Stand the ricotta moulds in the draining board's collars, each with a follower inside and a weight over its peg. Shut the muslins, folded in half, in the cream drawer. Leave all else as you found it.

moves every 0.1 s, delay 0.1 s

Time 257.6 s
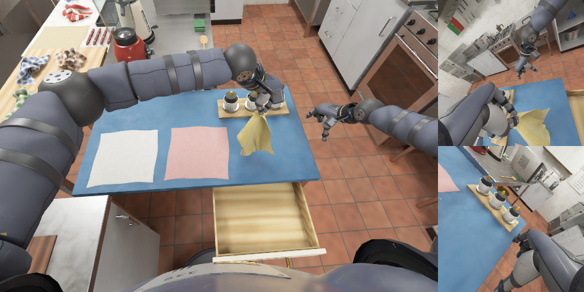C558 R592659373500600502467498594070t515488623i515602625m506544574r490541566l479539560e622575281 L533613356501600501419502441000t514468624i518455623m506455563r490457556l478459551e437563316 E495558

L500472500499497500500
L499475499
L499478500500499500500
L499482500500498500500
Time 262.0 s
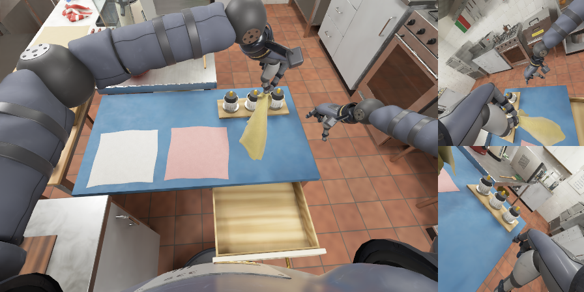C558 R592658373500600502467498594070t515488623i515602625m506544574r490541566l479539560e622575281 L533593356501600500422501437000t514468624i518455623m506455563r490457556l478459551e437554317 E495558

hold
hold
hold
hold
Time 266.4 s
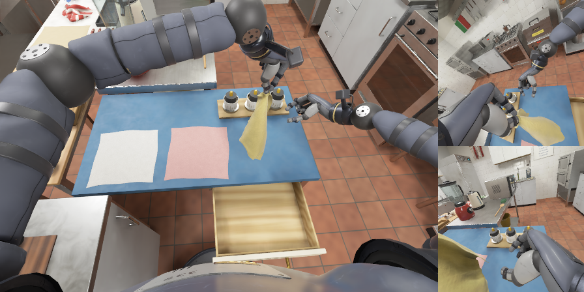C558 R559636369424565505507500600021t515522624i515572625m506543574r490541566l478539560e625578274 L533593356501600500422501437000t514468624i518455623m506455563r490457556l478459551e437554317 E495558

R487499495501505508500
R488499496501504507500
R489500497500504506500
R491500497500504505500
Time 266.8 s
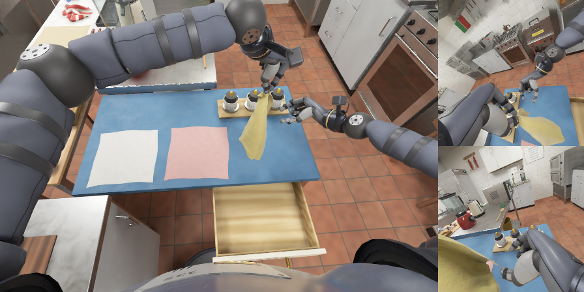C558 R554635368418556512514500599021t515522624i515572625m506543574r490541566l478539560e625581272 L533593356501600500422501437000t514468624i518455623m506455563r490457556l478459551e437554317 E495558

R493500497501503504500
R494500497501502504500
R495500498501502503500
R497500499
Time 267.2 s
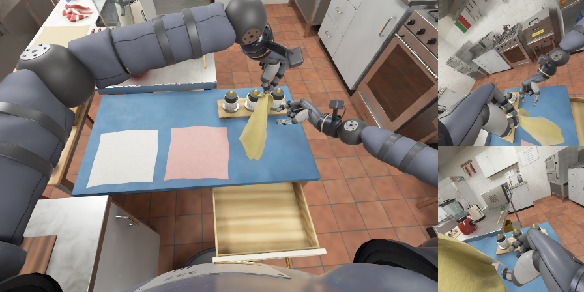C558 R551635367415550516518500598021t515522624i515572625m506543574r490541566l478539560e624584270 L533593356501600500422501437000t514468624i518455623m506455563r490457556l478459551e437554317 E495558

hold
hold
hold
hold
hold
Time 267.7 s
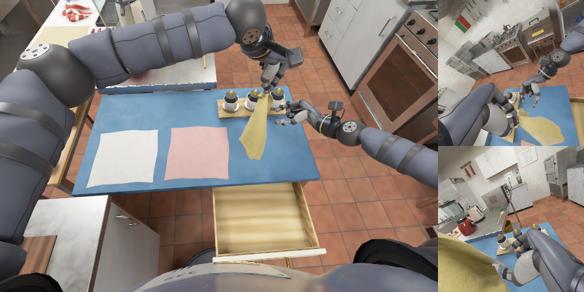C558 R550635367415550516519500598021t515522624i515572625m506543574r490541566l478539560e624584270 L533593356501600500422501437000t514468624i518455623m506455563r490457556l478459551e437554317 E495558

hold
hold
R495503501t500502500
R491505501t501509499i501493499m500500499r500500499l501500499
R488507502t500503500i500498500m500501500l501500500
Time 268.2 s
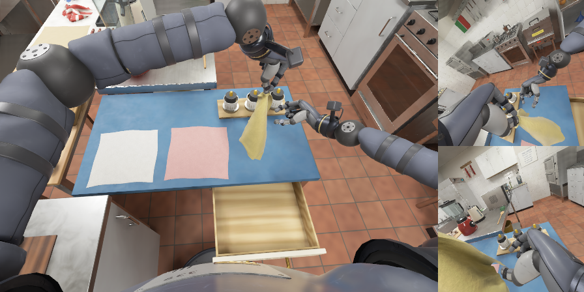C558 R548636367415550516519500598017t515525624i515570625m506543574r490541566l479539560e623584271 L533593356501600500422501437000t514468624i518455623m506455563r490457556l478459551e437554317 E495558

R488508503t500507499i500494499m500500499l500500499
R488508502t501515496i502486497m500500497r500500497l500500498
R488508502t500502500i500498500m500500501r500499500l500500499
R489508502t499493501i499505501r500500501l500500501
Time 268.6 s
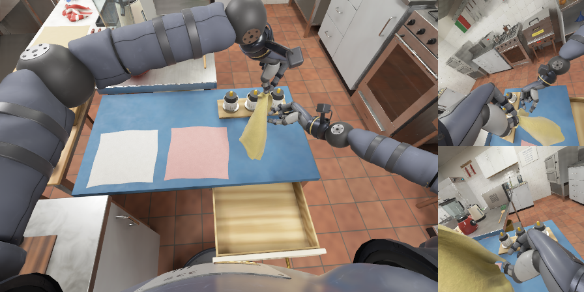C558 R544639368415550516519500598001t516536622i517560623m506544572r490540564l479539558e621586274 L533593356501600500422501437000t514468624i518455623m506455563r490457556l478459551e437554317 E495558

R489507502i498508502m500500502r500500502
R490506501
R493504501
R496502500
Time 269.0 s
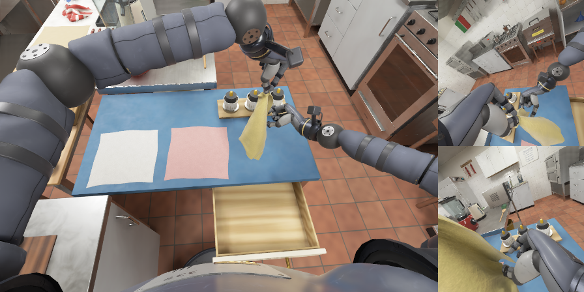C558 R540642369415550516519500598015t515526624i515568625m506544574r490540566l478539560e619587277 L533593356501600500422501437000t514468624i518455623m506455563r490457556l478459551e437554317 E495558

hold
R500500500
hold
hold
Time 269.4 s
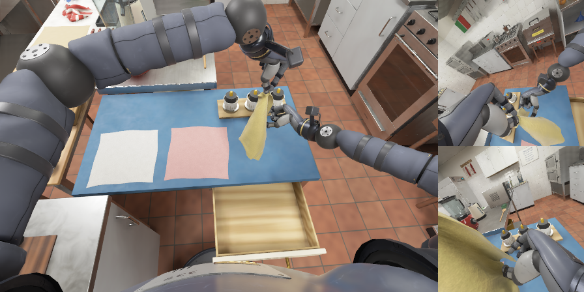C558 R539642369415550516519500598015t515525624i515568625m506544574r490540566l478539560e618587278 L533593356501600500422501437000t514468624i518455623m506455563r490457556l478459551e437554317 E495558

Rt500504500i500496500
Ri500495500
Rt500504500i500495500
Rt500503500i500495500
Rt500503500i500495500
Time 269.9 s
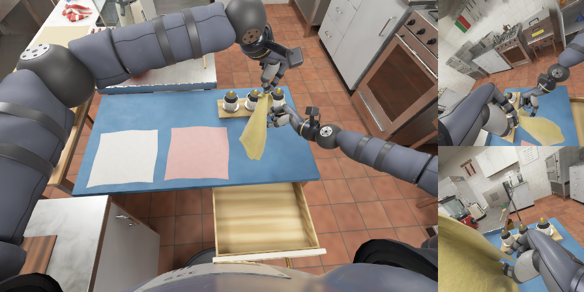C558 R539642369415550516519500598009t515529624i515563626m506543574r490540566l478539560e618587278 L533593356501600500422501437000t514468624i518455623m506455563r490457556l478459551e437554317 E495558

Rt500503500i501495500
Rt500503500i501494500
Rt500503500i501494500
Rt500503501i500494500
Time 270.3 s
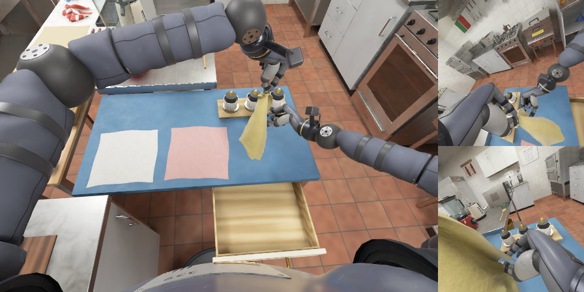C558 R539642369415550516519500598001t515533624i516556626m506543574r490540566l478539560e618587278 L533593356501600500422501437000t514468624i518455623m506455563r490457556l478459551e437554317 E495558

Rt500504500i501494499
Rt500505500i501494499
Rt500506500i501495499
hold
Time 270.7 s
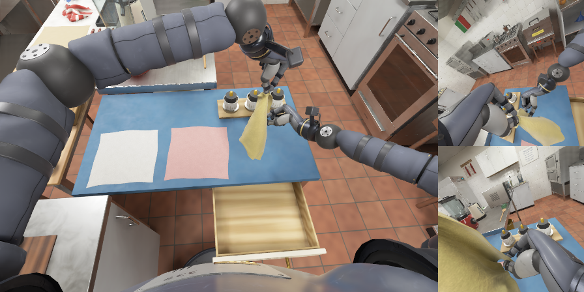C558 R539642369415550516519500598000t515536625i517551626m506543574r490540566l478539560e618587278 L533593356501600500422501437000t514468624i518455623m506455563r490457556l478459551e437554317 E495558

Rt500507500
Rt501509497i501494498
Rt502519493i503483493m500500497r500500498l501500498
Rt503528487i505473487r500500497
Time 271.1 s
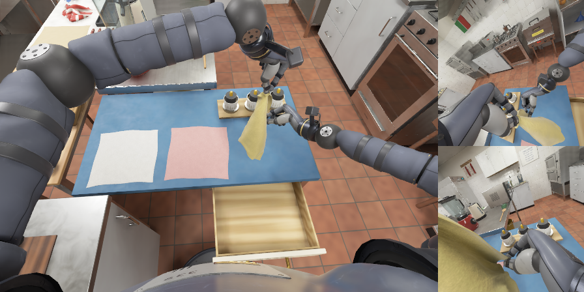C558 R539642369415550516519500598000t515539626i517552626m506543574r490540566l478539560e618587278 L533593356501600500422501437000t514468624i518455623m506455563r490457556l478459551e437554317 E495558

Rt504532485i506470484m500500497r500500497l501500497
Rt504531485m500500497r500500497
Rm500500497r500500497l501500497
Rm500500497r500500497
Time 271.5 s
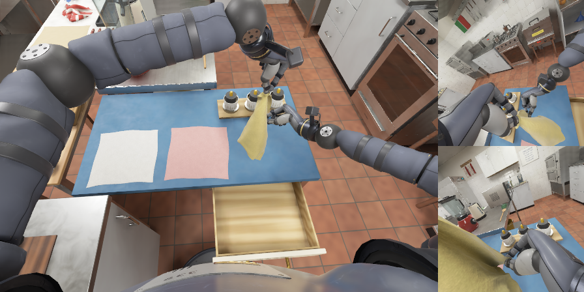C558 R539642369415550516519500598000t513540625i517551625m506544570r490540563l479539557e618587278 L533593356501600500422501437000t514468624i518455623m506455563r490457556l478459551e437554317 E495558

Rm500500497r500500497l500500498
Rm500500497r500501497l500500498
Rm500500497l500501498
Rm500500497r500501498l500501498
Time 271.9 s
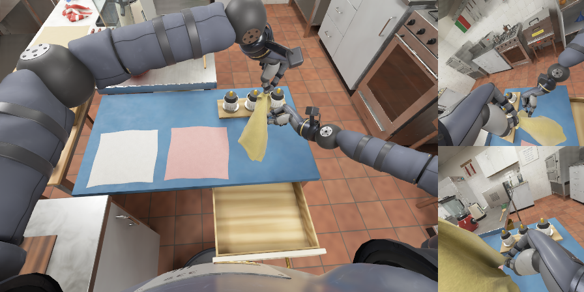C558 R539642369415550516519500598000t513540625i517550625m506544566r490540559l479539554e618587278 L533593356501600500422501437000t514468624i518455623m506455563r490457556l478459551e437554317 E495558

Rm500501498
Rm500501498r499501499l500501499
Rr499501499
Rl500501499
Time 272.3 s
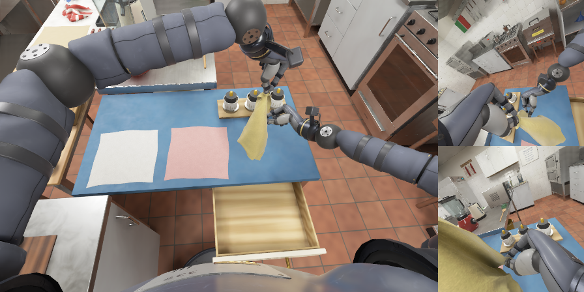C558 R539642369415550516519500598000t513540625i517550625m506545563r490541557l479540552e618587278 L533593356501600500422501437000t514468624i518455623m506455563r490457556l478459551e437554317 E495558

Rr500501499
hold
Rr500501499
hold
hold
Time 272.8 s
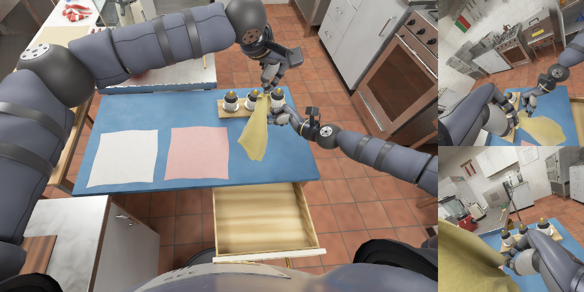C558 R539642369415550516519500598000t513540625i517550625m506545563r490542556l478541551e618587278 L533593356501600500422501437000t514468624i518455623m506455563r490457556l478459551e437554317 E495558

hold
hold
R497496498500497499500 L493497498
R495492496501495499500 L485494495500499500500e485494499
R493489495502493498500 L479492494e479492498
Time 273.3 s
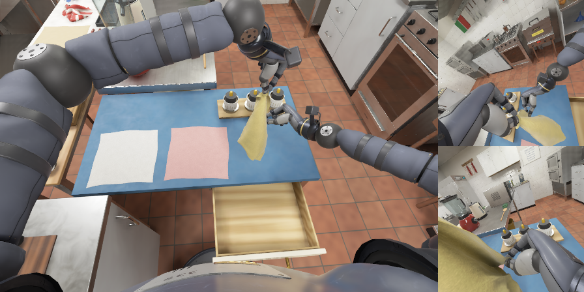C558 R538641368415551514516499599000t513540625i517551625m506545563r490543556l478541551e618587278 L531593355501600500423501437000t514468624i518455623m506455563r490457556l478459551e436553317 E495558

R492489494502492497500 L478492492500499500500
R493488494502492496500 L477493492500499500500
R494489493502492496500e505486506 L477494492500499500500
R495489492502491495500e505485506 L477495491500498500500
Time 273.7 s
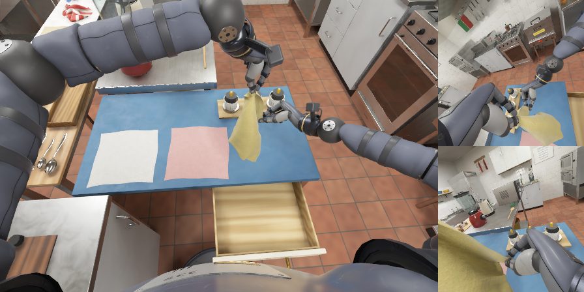C558 R536637366416555506505496600000t513540625i517551625m506545563r490543556l478541551e620585279 L522590352502600501424502435000t514468624i518455623m506455563r490457556l478459551e427551316 E495558

R494488491502490494500 L477496491
R495488491503490494500 L476497491500499501500
R496488490503491493500 L476499490499498501500
R497489490502491492500 L478501490
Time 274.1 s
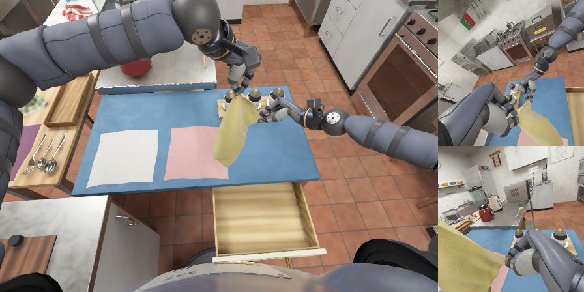C558 R534632362421561497490492599000t512541624i517551625m506545563r490543556l478541551e621578281 L512588349501600501425501434000t514468624i518455623m506455563r490457556l478459551e416551313 E495558

R499489490502490492500 L479503491500499500500
R500490490502490491500 L481506492500498500500
R502490491503491490500 L483508492
R504491491503492489500 L486510493499498501500
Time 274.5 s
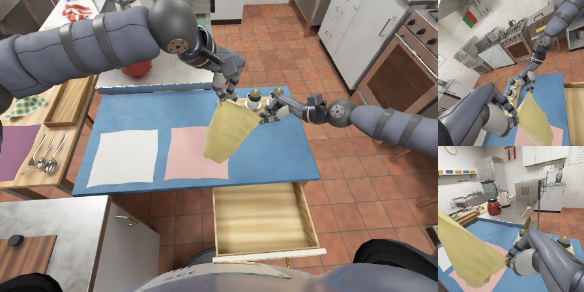C558 R534628357431571489476491597000t512541624i517551625m506545563r490543556l478541551e623571283 L503590345501600501427501432000t514468624i518455623m506455563r490457556l478459551e408552310 E495558

R505492491503492489500 L488511494
R507492492503493488500 L491513496500498500500
R509493494503494488500t507528487 L493514498500498500500e493504496
R510492495503494488500 L497515499500498500500
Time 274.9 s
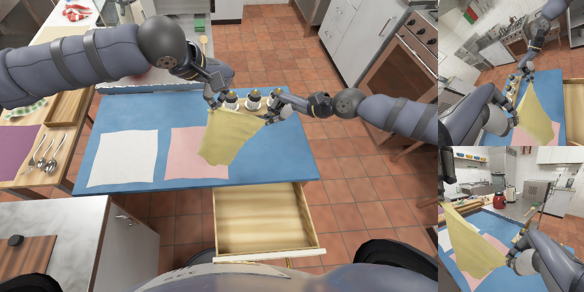C558 R537625353445583486464492593000t511542624i517550625m506545563r490543556l478541551e625565283 L499595343501600500429501430000t514468624i518455623m506455563r490457556l478459551e403555307 E495558

R511492495503495487500 L499515500500498500500
R513492497504496487500 L502515501
R514492498504497488500 L504515502500498500500
R515492499504498488500 L506515504
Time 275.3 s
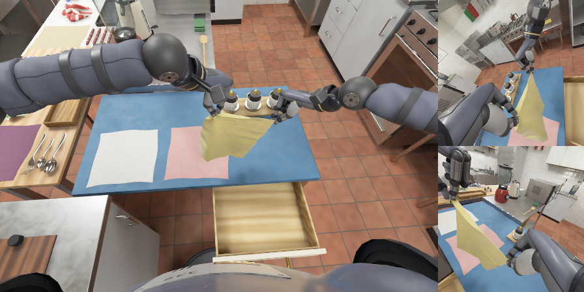C558 R543622352462592488457494590000t510543623i517550625m506545563r490543556l478541551e626561281 L499601343501600500431501428000t514468624i518455624m506455563r490457556l478459551e402557307 E495558

R514492499503498488500i505472485 L508514505500498500500
R514492500503499488500e502491498 L510512505
R515492500504500489500e502491497 L511512505500499500500
R515492500504500490500 L511511506500499501500
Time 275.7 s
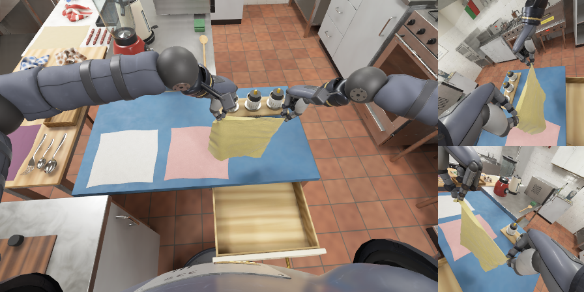C558 R549619352479597492454498589000t510543623i517550625m506545563r490543556l478541551e628558280 L503608345501600500432501426000t514468624i518455624m506455563r490457556l478459551e406561308 E495558

R514492500503500490500 L511510506500498501500
R513491501503501491500 L511508506
R512492501503501492500 L511507505500499500500
R511493501503501492500 L510506505
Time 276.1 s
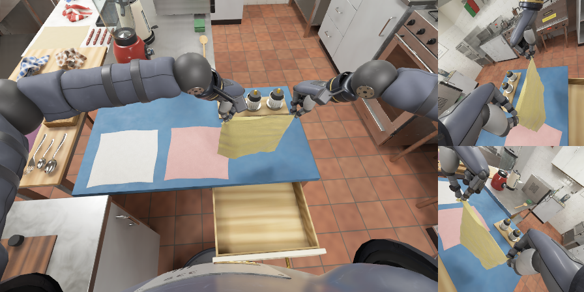C558 R556616352492600497455499589000t510544623i517550625m506545563r490543556l478541551e629555278 L507612348500600500434500425000t514468624i518455624m506455563r490457556l478459551e412563310 E495558

R509493502503501493500 L509505504500499500500
R505495501 L505503503
R502498500
hold
